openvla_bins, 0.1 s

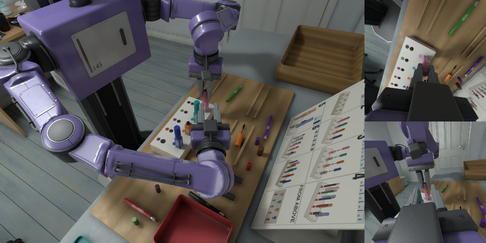R 74 -34 617, 4 -75 66, 100 -2 -8, 30. L 76 -94 724, 7 67 74, 97 13 -21, 17. Base. Camera 610, -7 -66 -74

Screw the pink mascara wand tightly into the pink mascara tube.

128 128 128 128 128 128 81 128 128 128 129 129 128 1 128 128 128
